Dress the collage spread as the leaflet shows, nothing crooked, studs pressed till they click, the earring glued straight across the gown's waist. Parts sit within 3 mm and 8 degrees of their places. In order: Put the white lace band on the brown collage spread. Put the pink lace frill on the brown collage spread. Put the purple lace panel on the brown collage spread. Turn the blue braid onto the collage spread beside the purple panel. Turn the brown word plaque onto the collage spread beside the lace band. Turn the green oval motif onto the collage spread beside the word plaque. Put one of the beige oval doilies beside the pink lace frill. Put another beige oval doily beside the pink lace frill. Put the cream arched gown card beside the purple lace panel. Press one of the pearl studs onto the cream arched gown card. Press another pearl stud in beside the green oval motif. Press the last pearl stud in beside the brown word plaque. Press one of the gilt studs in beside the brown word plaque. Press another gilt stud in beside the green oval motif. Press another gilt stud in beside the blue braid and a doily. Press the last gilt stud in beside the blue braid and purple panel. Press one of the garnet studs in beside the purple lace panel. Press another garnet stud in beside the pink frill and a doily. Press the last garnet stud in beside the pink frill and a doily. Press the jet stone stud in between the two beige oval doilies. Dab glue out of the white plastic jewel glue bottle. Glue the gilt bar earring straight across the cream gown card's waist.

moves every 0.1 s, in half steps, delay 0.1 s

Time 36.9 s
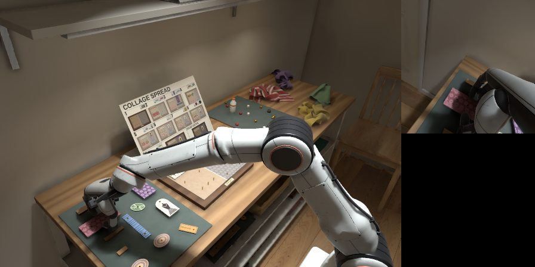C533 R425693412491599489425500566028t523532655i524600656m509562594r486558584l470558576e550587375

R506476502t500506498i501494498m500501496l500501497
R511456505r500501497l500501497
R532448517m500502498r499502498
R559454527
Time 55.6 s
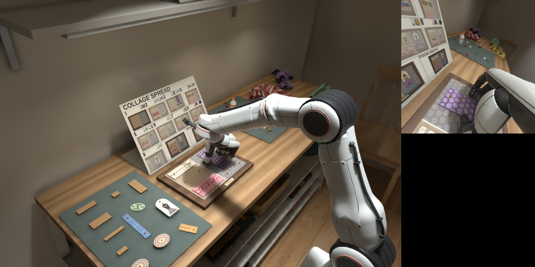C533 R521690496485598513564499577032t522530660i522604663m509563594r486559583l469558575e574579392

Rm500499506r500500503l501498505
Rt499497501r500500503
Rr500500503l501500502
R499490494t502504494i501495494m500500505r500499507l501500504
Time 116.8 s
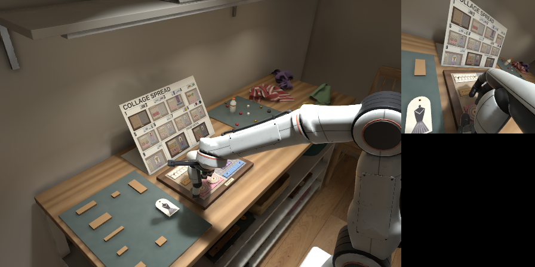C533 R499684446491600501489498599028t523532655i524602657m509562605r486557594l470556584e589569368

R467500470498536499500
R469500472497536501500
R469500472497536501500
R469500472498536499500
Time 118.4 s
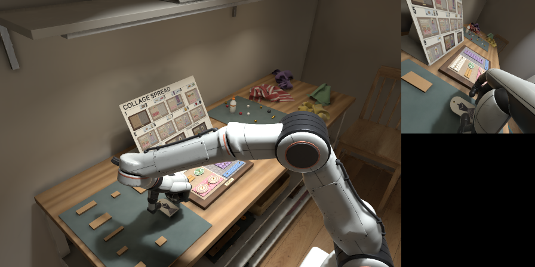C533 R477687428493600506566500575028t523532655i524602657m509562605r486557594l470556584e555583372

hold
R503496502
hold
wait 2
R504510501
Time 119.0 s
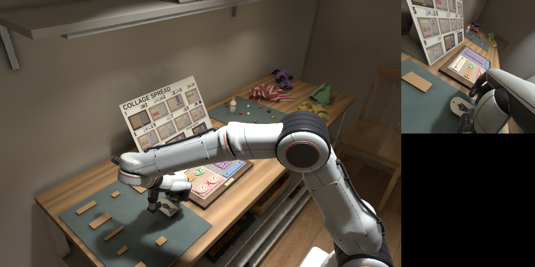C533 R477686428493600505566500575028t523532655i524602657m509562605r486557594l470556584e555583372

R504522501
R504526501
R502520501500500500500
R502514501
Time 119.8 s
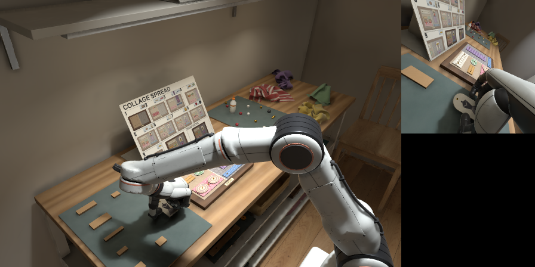C533 R477693428494600505566500575028t523532655i524602657m509562605r486557594l470556584e553584373

hold
Rt501508500i500495500
hold
Ri500495500
Rt500500499i500499499
Rt500502498i501496498m500500498r500500498l500500499
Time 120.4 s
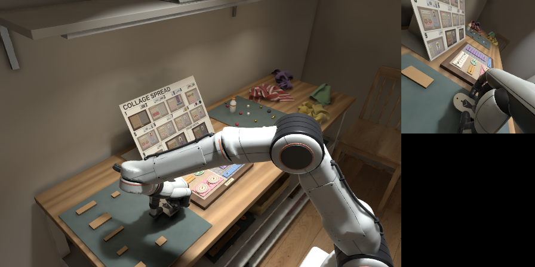C533 R477693428494600505566500575022t524537655i523599657m509562605r486557594l470556584e553584373

Rt500504498i501495498m500499495r500500496l500500496
Rr500500496l501500496
Rm500500495r500500496l501501496
Rm500500495r500500496l501501496
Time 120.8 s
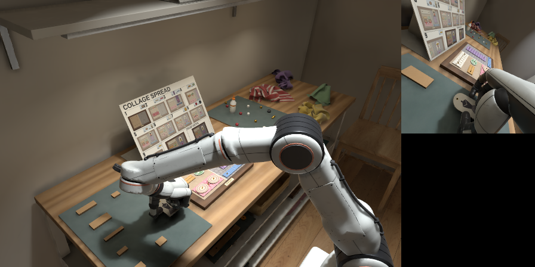C533 R477693428494600505566500575023t524536655i524598656m509561602r486557591l470556582e553584373

Rr500500496
Rm500500496r500501496l500501497
R503486502t501506498i501494498m500500496r499501496l500501497
R506466506m500500496r499501496l500501497
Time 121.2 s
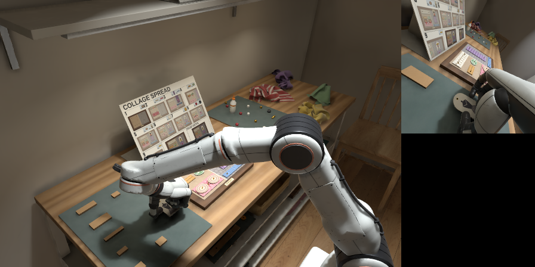C533 R477693428494600505566500575023t524536655i524598656m509561596r486557587l470557578e553584373

R514454522m500501496r499501496l500501497
R530456549r500501497l500501497
R543470572m500502498r500502498l500501498
R550486584
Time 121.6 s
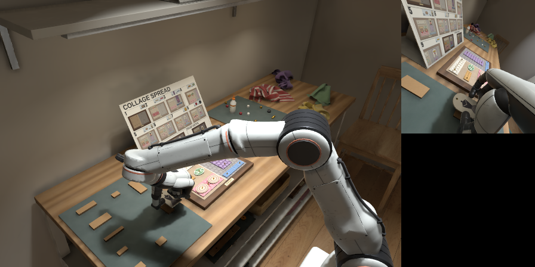C533 R479686432494600505566500575023t524536655i524598656m509562591r486558582l469558574e557582374

R553496589501500498500
R554498592m500501499r499502499
R554496592
R553496589
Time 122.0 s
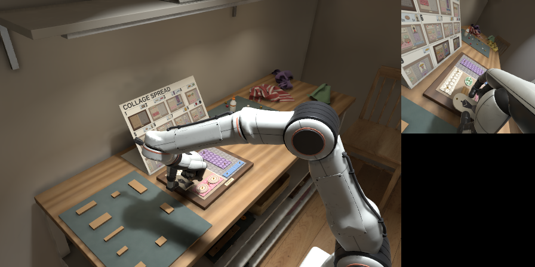C533 R490684450494600505566500575024t524536655i524598656m509563590r486560580l469559572e562580380

R553498589
R553498589
R552498591
R552498591
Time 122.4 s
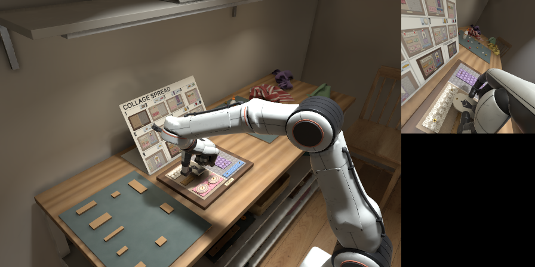C533 R502684473494600504566500575024t524536655i524598656m509564589r485561580l469559572e566580387

R550498587
R549498581
R539504567
R526514544
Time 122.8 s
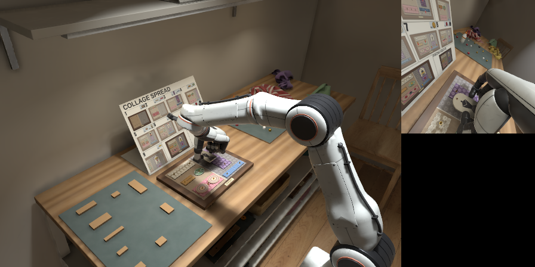C533 R513684492494600504566500575024t524536655i524598656m509564589r485561580l469559572e568582394

R513516523
R506506509
R502500501
R501498498503500499500
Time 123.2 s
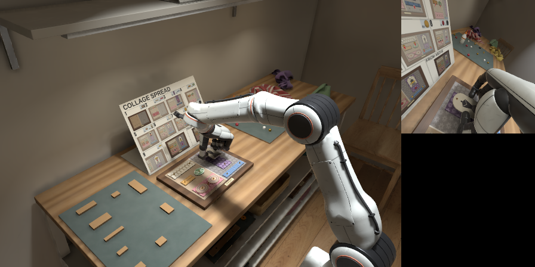C533 R517686499494600505566500575024t524536655i524598656m509564589r485561580l469559572e568584398

hold
hold
hold
R501500498
R499500497
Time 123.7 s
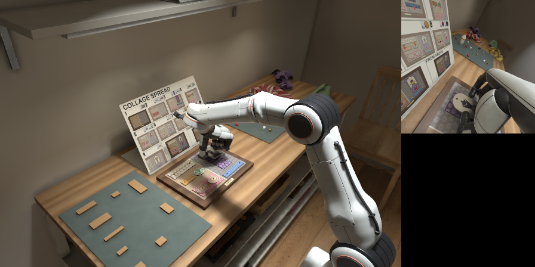C533 R517686499494600506566499575024t524536655i524598656m509564589r485561580l469559572e568584397

hold
hold
hold
R501500498502500501500
R502502497503500502500
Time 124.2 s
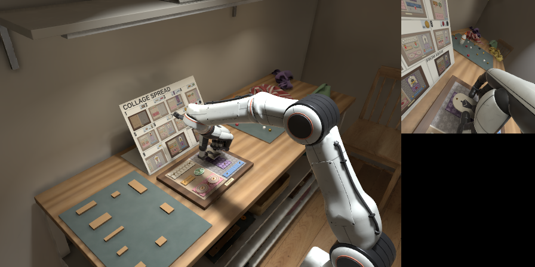C533 R516686499495600506566499575024t524536655i524598656m509564589r485561580l469559572e568584397

R504502498503498502500
R503500499503498502500
R503502499
R501504498
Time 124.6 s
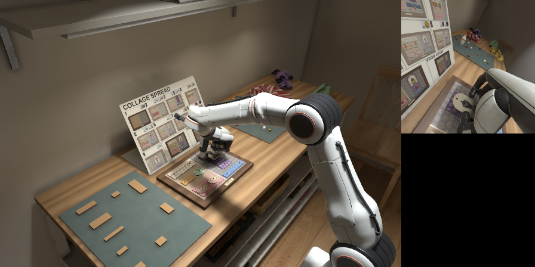C533 R517687499493599508565498576024t524536655i524598656m509564589r485561580l469559572e569583396

R501504498
R500502500
hold
hold
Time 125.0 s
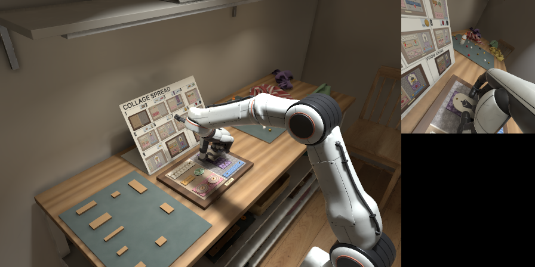C533 R517688499493599508565498576024t524536655i524598656m509564589r485561580l469559572e568583397

R503498499
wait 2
R501498498
R501502498
R501508498
R501508498
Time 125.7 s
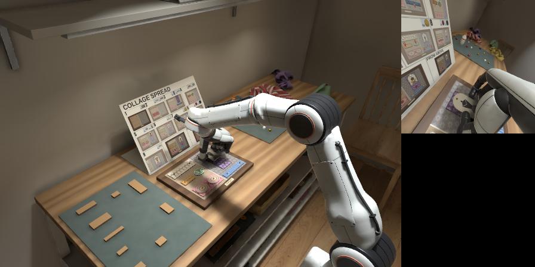C533 R517689499493599509565498576024t524536655i524598656m509564589r485561580l469559572e568583397

hold
hold
Rt500505499i501495499
Rt500502500i500498500
Rt500499500i500501500
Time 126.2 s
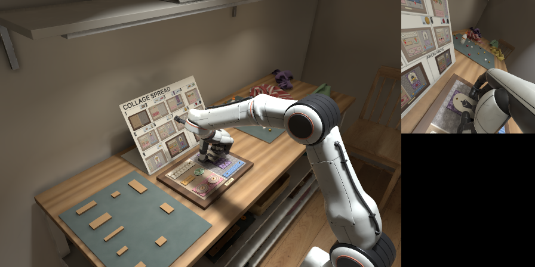C533 R517690499493599509565498576024t524536655i524598657m509564589r485561580l469559572e568584397

Rt500498500i500502500
Rt500497500i500503500
Rt499496500m500499505r500499502l501498503
Rm500499508r501495505l500499505
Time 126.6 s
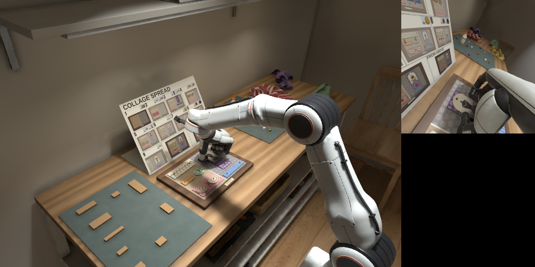C533 R517690499493599509565498576026t524534655i524600657m509564589r485561580l469559572e568584397

Ri499501500m500499508r500497508l501497508
Rm500500509r500499505l501498507
Rm500499508r500500504l500500504
Rm500499507r500500503l500500502
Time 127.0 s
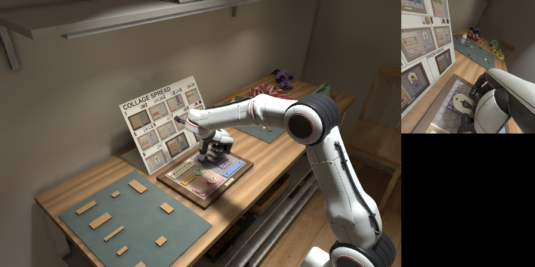C533 R517690499493599509565498576030t523531655i523602657m509563600r486558588l469556581e568584397

Rr500500503l501500503
Rr500500503l501500502
R503496499t501506500i501497500r500500504l501499502
R507478504500498500500t501512500i501491500
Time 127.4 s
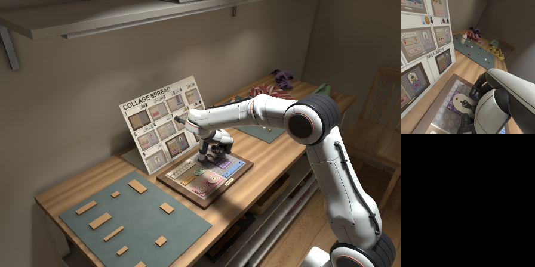C533 R517690499493599509565498576029t523531655i523602657m509562605r486557591l470556583e568584397

R515462513500494500500t501514500i501488500
R539464536500486500500t500511500i501488500
R561480556498476499500t500496499i500499499
R574494569499472497500t500497499i500498499m500500499r500500499l500500499
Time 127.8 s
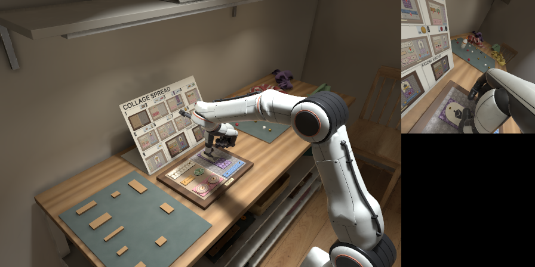C533 R522684504493599508559498581008t524546655i525589657m509562605r486557594l470555584e572582396

R579498572499470497500i500497500m500500501r500500501l500500501
R581500574499468497500t500503500r500500501
R581498574501468498500t500505500m500500501r500500501l501500501
R581498574501470498500t500503500i500499499r500500499
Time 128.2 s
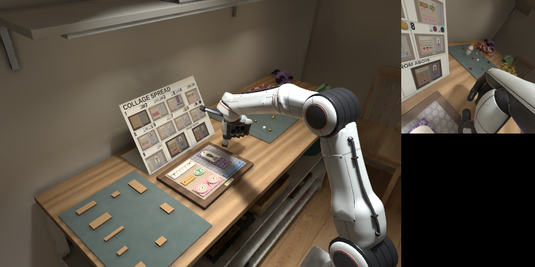C533 R539684520494600504538498592010t524543654i525587657m509561606r486557594l469555585e580581401

R579498572501470498500t501504499i501496498m500500497r500500497l501501497
R579498572502470497500t500502501i500499500m500501500r500500499l500500499
R581498574502470497500t501500500i500498500m500501500
R579498572501470498500t500500501i500501501r500500502
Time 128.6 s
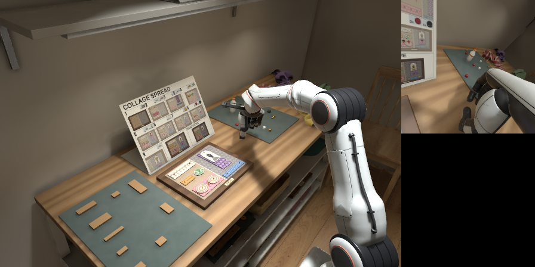C533 R555684536496600502516499599005t525547654i525585656m509562604r486557593l470556583e587583408

R577498571501470498500t500501500r500500501l500500501
R576500570501472498500
R576500570501472498500
R575498567503472499500
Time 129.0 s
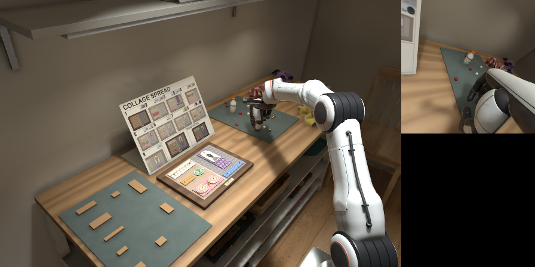C533 R572684552498600500493500600005t525547655i526586657m509562605r486557594l469555585e594591419

R570498564503472499500
R556504552503478499500
R539510536503486499500
R520506516503492499500
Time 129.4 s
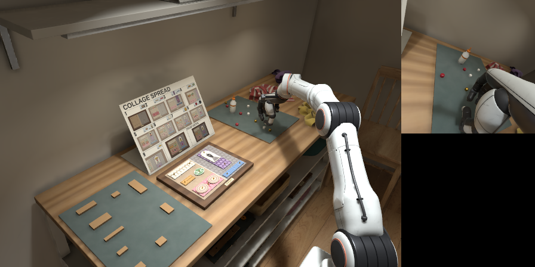C533 R586685565500600500474500597005t525548655i526586657m509562605r486557594l469555585e601603431

R507500504
hold
hold
R499514497
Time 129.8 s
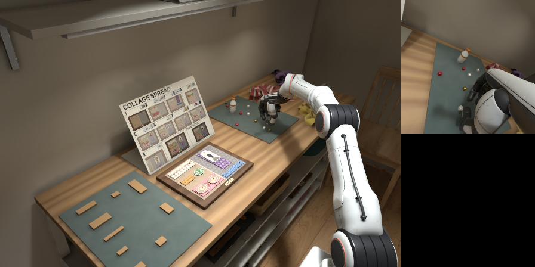C533 R587685566500600500472500596005t525548655i526586657m509562605r486557594l469555585e603607434

R499530497
R499536497
R498526499
R499518497
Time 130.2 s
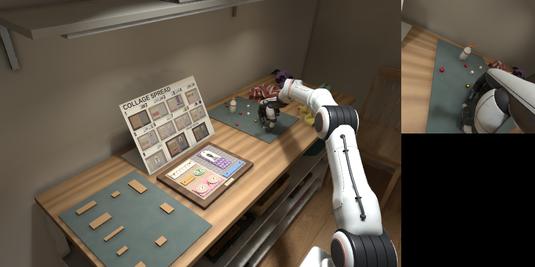C533 R587692567500600500472500596005t525548655i526586657m509562605r486557594l469555585e603608434

R499514497
R501508498
hold
hold
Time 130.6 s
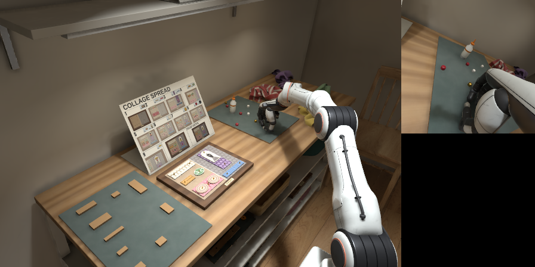C533 R587695567500600500472500596005t525548655i526586657m509562605r486557594l469555585e603609435

hold
hold
R499496497
hold
R499494497
R499496497
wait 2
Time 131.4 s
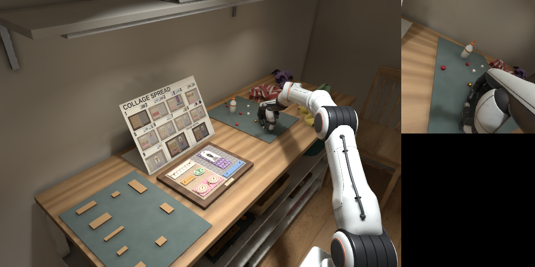C533 R587694566500600501472499596005t525548655i526586657m509562605r486557594l469555585e603608435

Rt500505500i500495500
hold
Ri500495500
Rt500503500i501495500
Rt500501498i501497498r500500499l501500499
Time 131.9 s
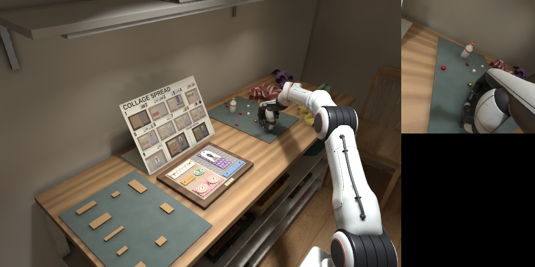C533 R587694566500600501472500596000t525552655i526582657m509562605r486557594l469555585e603608435

Rt500504497i501494496m500500496r500500496l501501496
Rt501507496i501492495
Ri501493496m500500495r500500496l501501496
Rt501506498i501495498m500500495r500500496l501501496
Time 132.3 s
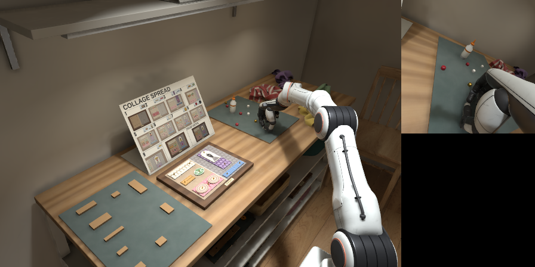C533 R587694566500600501472500596000t525551654i526580656m509562601r486557590l470556581e603608435

Rt500504499i501497499r500500496
Rm500500496r500501496l500501497
Rm500500496r500501496l500501497
Rm500500496r500501496l500501497
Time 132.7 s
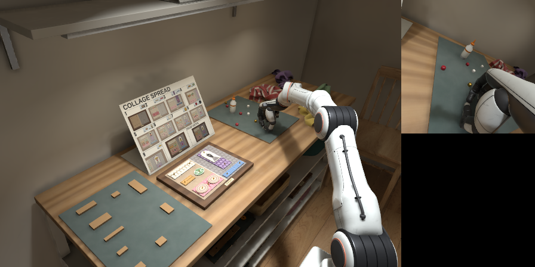C533 R587694566500600501472500596000t525552654i526581657m509562596r486557585l470558577e603608435

R498484496m500500496l500501497
R494462494m500501497r499502498
R479448481500498500500i500496498m500501497r499502498
R455450463500496500500
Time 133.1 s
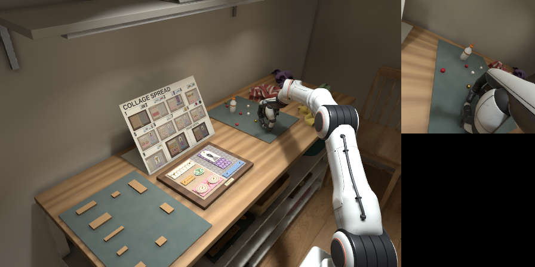C533 R586691566500600501472499596000t525552654i526581657m509563592r486558582l469559574e603607434

R431464444500494500500r500502499
R419482434500492500500
R416494431497490501500t500505498i501495498r500501499l500500499
R416498431497490501500i501494497
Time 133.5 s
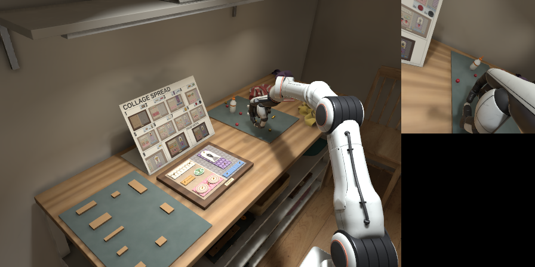C533 R573684555500600501468499595000t525552654i526581657m509563590r486561581l469559573e598596425

R414498430498490499500t500506497i501493497m500500499
R414498427500490500500t501507497i502492496r499501499
R414498430499490502500t501508496
R414496430497492501500i502492495
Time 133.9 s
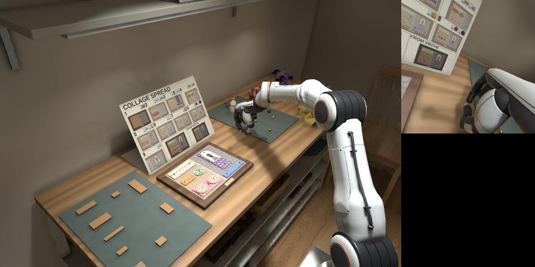C533 R552684539500600501461499592000t525552654i526581657m509563589r486561580l469559572e592588415

R414496430497492501500t500509496i501491495
R415498429499490502500
R416498431499490502500
R414498430497490501500
